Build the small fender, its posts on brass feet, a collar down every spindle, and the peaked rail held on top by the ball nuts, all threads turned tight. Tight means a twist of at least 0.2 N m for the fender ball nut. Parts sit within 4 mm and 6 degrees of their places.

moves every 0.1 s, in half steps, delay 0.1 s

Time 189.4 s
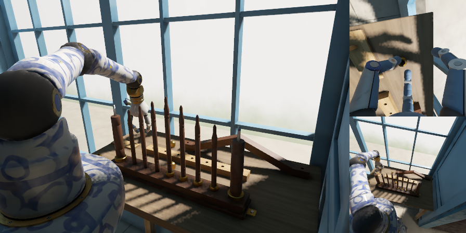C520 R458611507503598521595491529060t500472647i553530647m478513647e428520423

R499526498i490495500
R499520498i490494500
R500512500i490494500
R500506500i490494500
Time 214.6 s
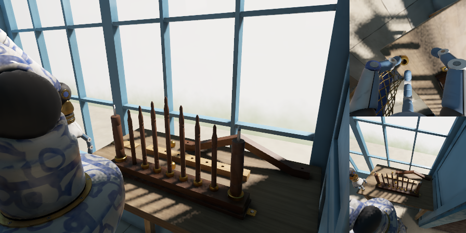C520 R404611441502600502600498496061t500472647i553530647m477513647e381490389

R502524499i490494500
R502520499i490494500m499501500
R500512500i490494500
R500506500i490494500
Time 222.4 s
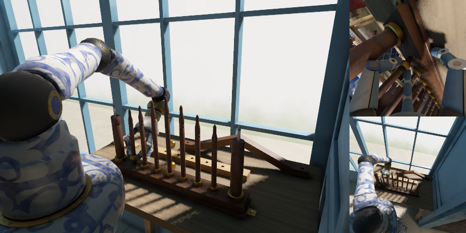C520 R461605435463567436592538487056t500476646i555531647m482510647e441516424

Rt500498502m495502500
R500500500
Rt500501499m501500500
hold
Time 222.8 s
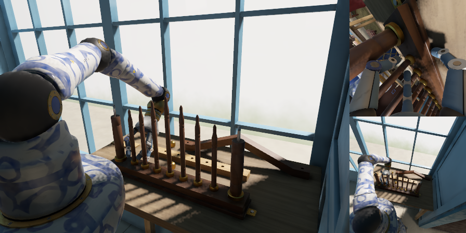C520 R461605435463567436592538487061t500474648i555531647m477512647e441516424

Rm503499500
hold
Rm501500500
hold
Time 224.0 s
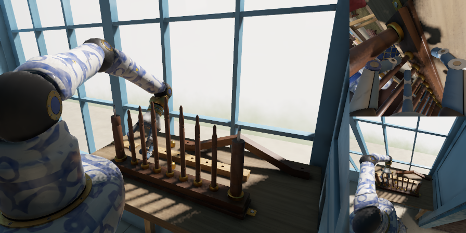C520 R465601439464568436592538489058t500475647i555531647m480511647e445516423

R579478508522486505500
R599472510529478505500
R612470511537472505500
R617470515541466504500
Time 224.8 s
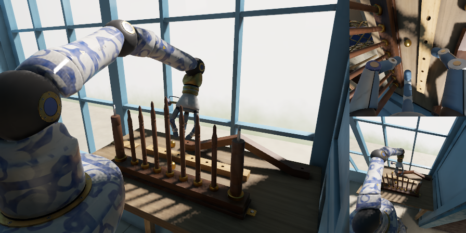C520 R509590446480592467582534546058t500475647i555531647m480511647e466503416

R622482512540456491500
R621488507536458489500
R619494504530462488500
R613498501526468488500
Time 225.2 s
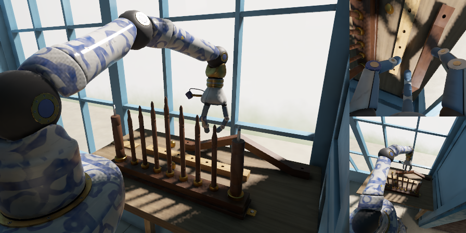C520 R536587449493599490564513576058t500475647i555531647m480511647e479501409

R592504498518480491500
R569506496511488495500
R539506498
R521508499
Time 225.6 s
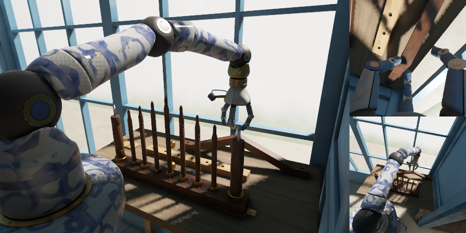C520 R554588449498600500553501585058t500475647i555531647m480511647e490508404

R507508500
R503506501
R500504500
hold
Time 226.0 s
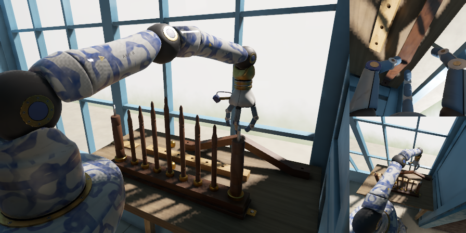C520 R556589449498600501553500585058t500475647i555531647m480511647e491510403

hold
hold
hold
Rt500485500i479488500m486508500
Rt500480500i484491500m481511500
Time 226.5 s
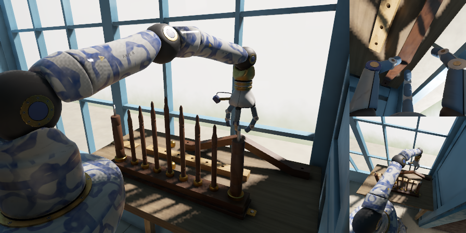C520 R556589449498600501553500585059t500472647i551529647m477513647e491509403

Rt500479500i492496500m480512500
hold
hold
hold
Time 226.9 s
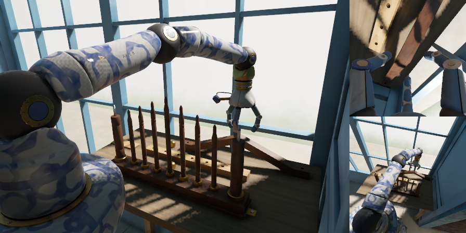C520 R556589449498600501553500585082t500451647i542525647m458524647e491509403

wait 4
R500506500t500506500i495497500m505497500
R500516500t500511500i490494500m510494500
R500524500t500512500i490494500m510494500
R499530498t500513500i489494500m511494500
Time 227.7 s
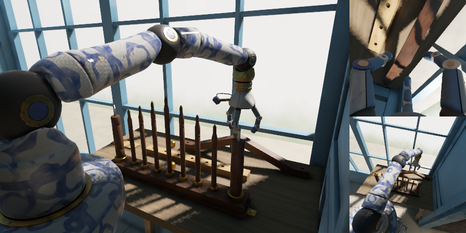C520 R556592449498600501553500585068t500459647i536521647m464521647e491511403

R500532500t500513500i489493500m511494500
R500530500t500506500i492495500m508495500
R500522500t500504498i495497498m504497498
R500516500t500510495i491494495m508494495
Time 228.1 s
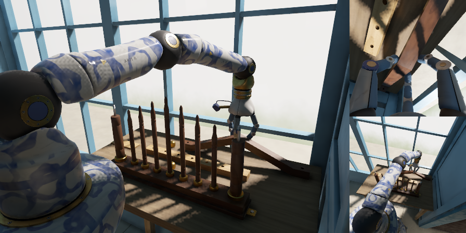C520 R555598449498600501553500585045t500468648i525515647m475516647e492514404

Rt500516493i486490492m514491493
Rt500516494i488490494m512491494
Rt500518494i491489495m510489495
Rt500517495i494489497m505489497
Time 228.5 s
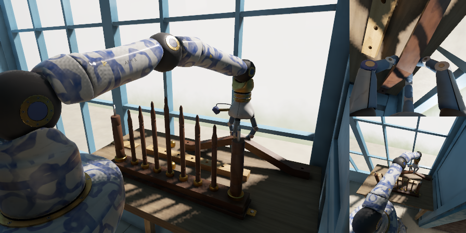C520 R555600449498600501553500585035t500470646i518515644m482515643e492515404

Rt500516495i495488497m504488497
hold
Ri496487496m504487497
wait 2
R502494499t500517494i497487497m503487497
R501486497
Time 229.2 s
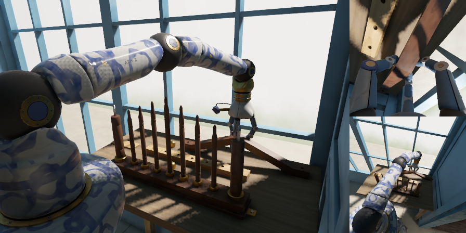C520 R555599449498600501553500585035t500469647i518514644m482513644e492515404

R499476498i497487496m502487496
R496470500i489492494m510492494
R486470497
R474468493
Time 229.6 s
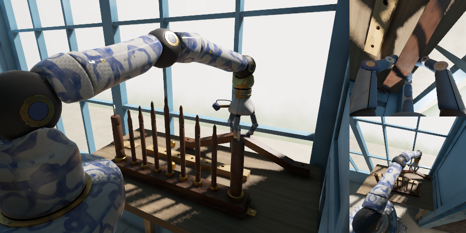C520 R555595449498600501553500585034t500469647i517514644m483513644e490509404

R461460487e454438513
R454454484
R446446483
R438440481
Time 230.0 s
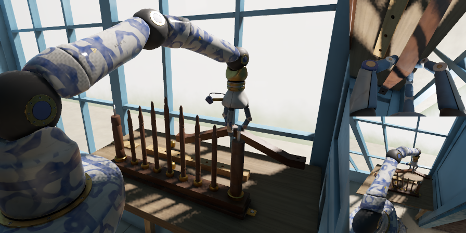C520 R546587446499600501553500585031t500469647i514514643m486514643e479494406

R434434479
R433430477
R435426473
R437424472
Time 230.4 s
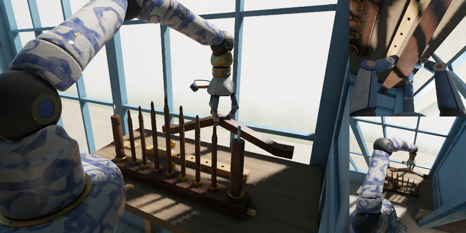C520 R532573441499600501553499585031t500469647i514514643m486514643e466477401

R443422470
R447420470i495490497m505491497
R449418466e449444454
R450420463
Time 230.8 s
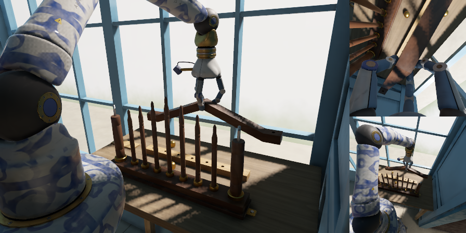C520 R520556435499600501552500585031t500469647i514514643m486514643e455463392

R447426458
R442434454
R439442454
R437452455
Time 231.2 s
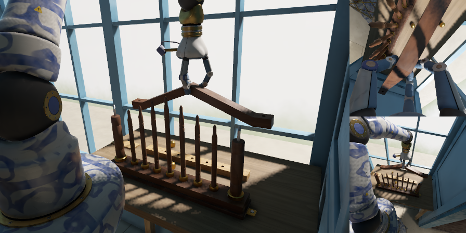C520 R508541426499600501552500585031t500469647i514514643m486514643e446451376

R441464460
R449472466
R459480474
R470486479
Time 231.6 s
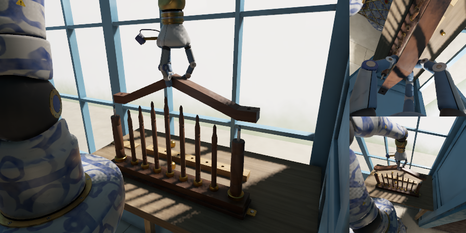C520 R496535417499600501552500585031t500469647i514514643m486514643e442446360

R482494488
R492502495
R497506499
R500506500
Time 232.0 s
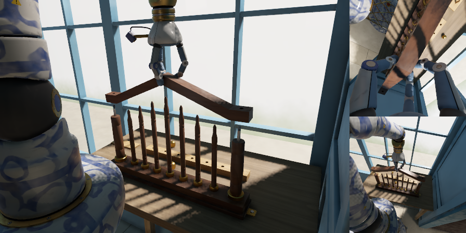C520 R492534415499600500552500585031t500469647i514514643m486514643e442445357

hold
hold
Ri495489495m505490496
hold
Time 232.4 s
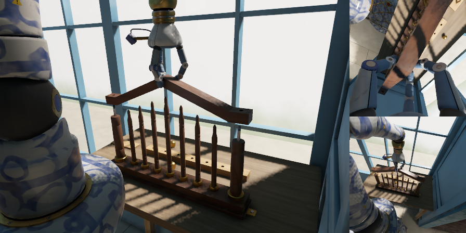C520 R492535415499600500552501585031t500469647i513514643m486514643e442445357

hold
R500500500498500501500
R500504500496500505500
R500508500495500508500
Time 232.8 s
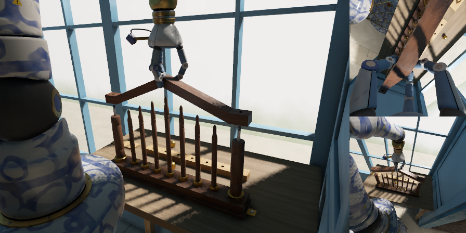C520 R492536415497600499552503585031t500469647i513514643m486514643e442445359

R498510501
R499510498
R499510498
R500510500
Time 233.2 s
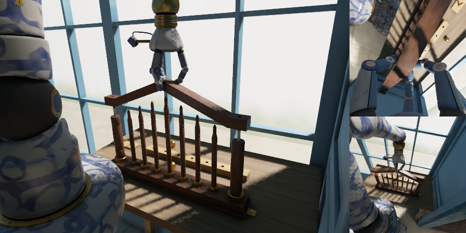C520 R492538415495600498552505585030t500469647i513514643m486514643e442446362

R500508500
R500508500
R500508500
R500510500
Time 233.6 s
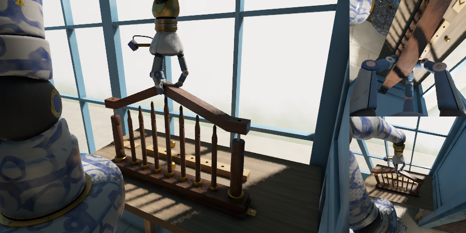C520 R492541415495600498552505585030t500469647i513514643m486514643e442446363

R500510500
R500510500i496489496
R500508500
R500508500
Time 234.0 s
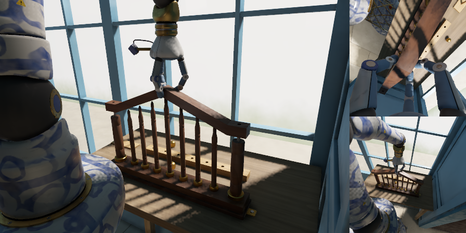C520 R492543415495600498552505585031t500469647i513514643m486514643e442447364

R502508499e495504510
R502510499
R498510501
R499510498
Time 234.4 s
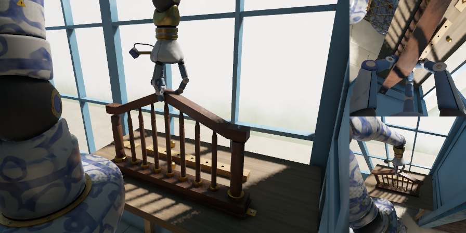C520 R492546415495600498552504585031t500469647i513514643m486514643e442447366

R499510498
R500508500
R500506500
hold
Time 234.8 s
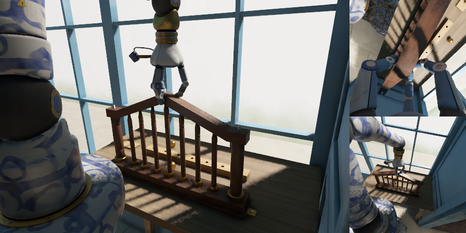C520 R492548415495600498552505585030t500469647i514514643m486513643e442448367

R500498500
Rm504490496
hold
hold
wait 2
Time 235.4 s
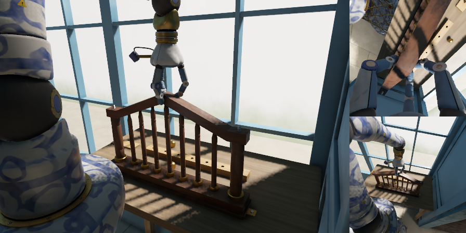C520 R492547415495600498552505585031t500469647i513514643m486514643e442448367

hold
Rt500512496i496494498m504494498
Rt500504499i499498499m501498499
Rt500499500i501500500m499500500
Rt500499500i501500500m499500500
Rt500498500i502500500m498500500
Rt500498500i503501500m497501500
Rt500494499i510504501m490504501
Ri515504503m485504503
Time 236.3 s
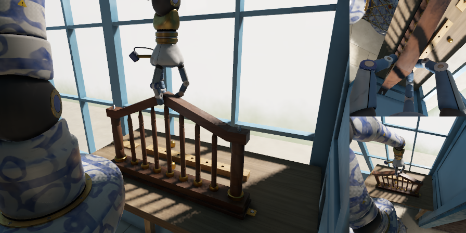C520 R492547415495600498552504585040t500464647i518516643m482516643e442448367

Rt500498500
Rt500501500i508501502m492501502
Ri504500501
Rm498500501
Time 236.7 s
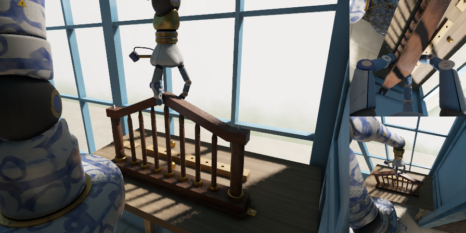C520 R492547415495600498552505585057t500463646i531518646m469518646e442448367

R500496500
R500484500i501500500
R502470499
R502462499
R500464504
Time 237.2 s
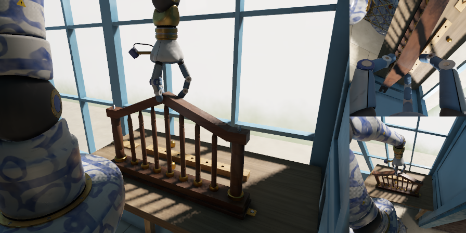C520 R492543415495600498552504585058t500463646i531518646m468519647e442447364

R499474520
R497488540498498501500
R498500568500490500500
R500510593500480500500
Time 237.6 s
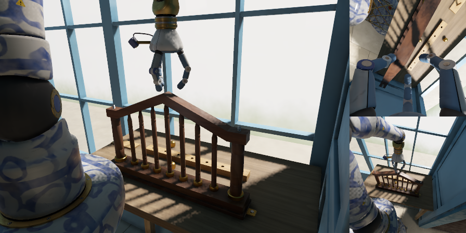C520 R492538421495600497551505586058t500463646i532518646m468519647e441449370

R503528605503462501500
R507550607504442500500
R511572598506428498500
R511588588507420500500e527558575
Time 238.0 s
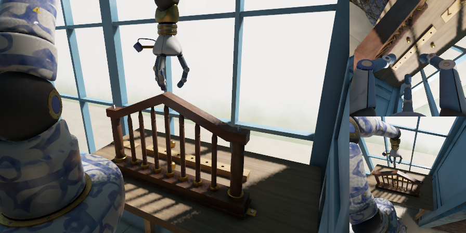C520 R493546443496600497520504598058t500463646i532518646m468519647e445459389

R511596579506414501500
R510602574506412498500
R507604574506412498500
R502602573506416498500
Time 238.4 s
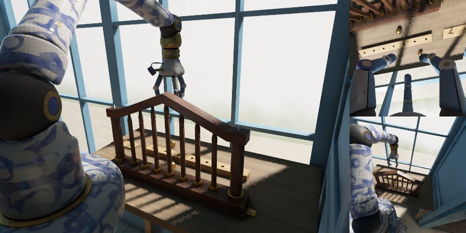C520 R495567460497600498458501591058t500463646i532518646m468519647e452474404

R496602574506426498500
R492600572503438498500
R489600560503458498500
R489600545503476498500e504580536
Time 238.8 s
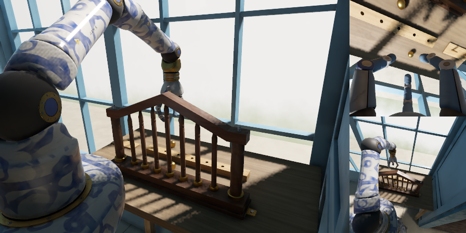C520 R493589475498600498419499559058t500463646i532518646m468519647e458492414

R493586526
R497570514502496499500
R499550506
R498530501
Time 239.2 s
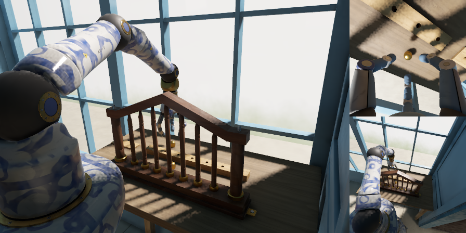C520 R492606480498600499415499553058t500463646i532518646m468519647e459505419

R499512498
hold
R500500500
hold
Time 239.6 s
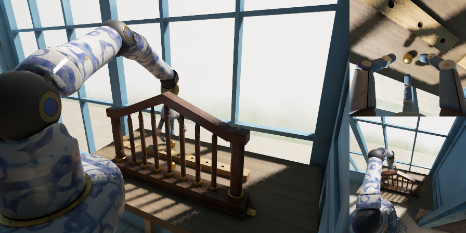C520 R492609480498600499415499553058t500463646i532518646m468519647e459505419

hold
R500500500
R500508500t500506500i495497500m505497500
R498516501t500511500i490494500m510494500
R498526501t500512500i490494500m510494500
R500530500t500512500i490494500m510494500
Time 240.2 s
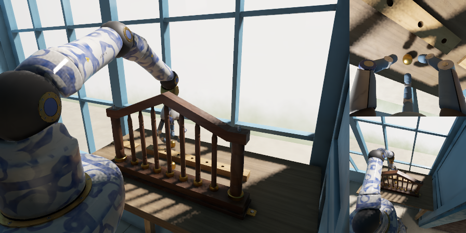C520 R491612480498600499415499553043t500471646i526515647m474515647e459508419

R500524500t500509500i493496500m508495500
R502518499t500504499i494497498m506496498
Rt500508496i489493494m511493494
R500502500t500513494i483490491m516491491
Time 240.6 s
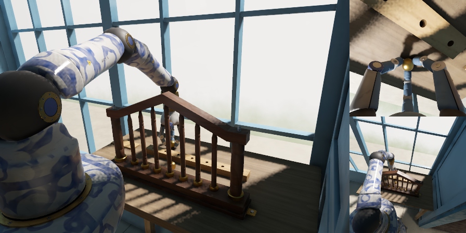C520 R492617480498600499415499553023t500480646i517510646m483509646e460511420

Rt500510497i488493495m512494495
Rt500509497i488494495m512494495
Rt500509496i487493494
Rm513493494
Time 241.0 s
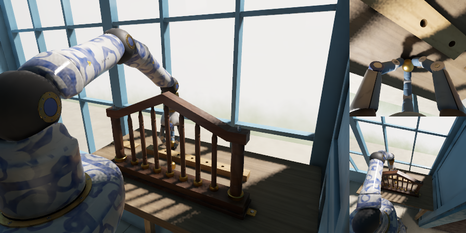C520 R491617480498600499415499553020t500482646i516509645m484509645e460511420

Rm514493493
R500496500t500510496i486492493
R500476500501498502500
R499448498503492501500t500510495i485492492m514492492
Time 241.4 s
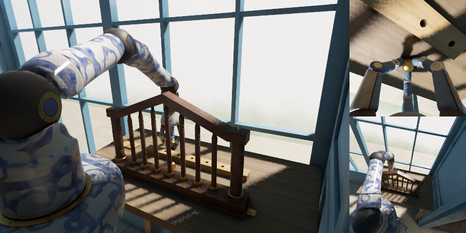C520 R491615481498600500415498553020t500482646i516509645m484509646e460509419

R490420492500476500500t500511495m515492492
R479402485499460498500t500512494i484491491m516492491
R459396474500444500500i482490490m517491490e471402466
R441398460498430501500
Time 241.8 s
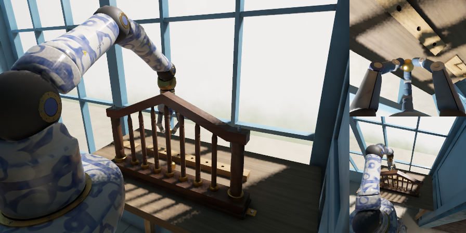C520 R487596477499600501404498527020t500483646i516509645m485509645e456491414

R427406450497420499500t500512494
R420414447498414501500
R418416443498412501500
R419416441498412501500
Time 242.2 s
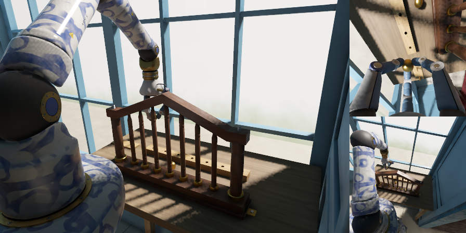C520 R471577466499600501406499466019t500483646i516509645m485509645e450470400

R420416439497414499500
R424416437497418499500
R426424433498428501500e472442420
R431434430498442501500
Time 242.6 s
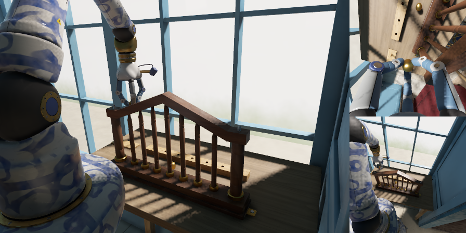C520 R454559452499600500441500419019t500483646i516509645m485509645e445455383

R444450439498460501500
R461466451497476502500
R478484469
R489498486
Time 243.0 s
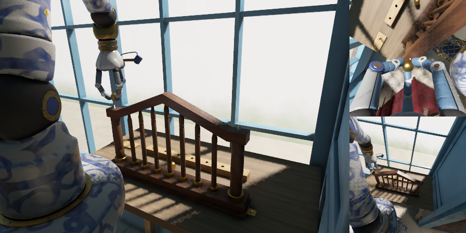C520 R445551442499600500459499409019t500483646i516509645m485509645e442449371

R495504496
R499506498
hold
hold
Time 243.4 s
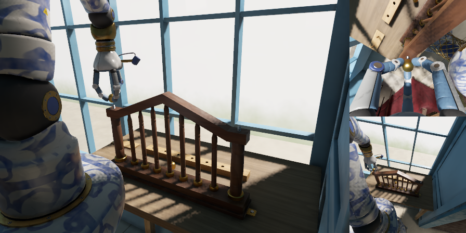C520 R445552441499600499459498409019t500483646i516509645m485509645e442449371

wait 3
R500502500
R501506502
R503510501
R503510501
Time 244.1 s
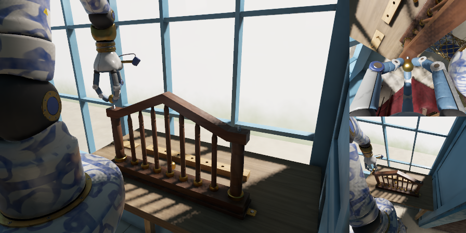C520 R445553441499600499459498409019t500483646i516509645m485509645e442449372

R502510499
R500510500
R500510500
R500510500
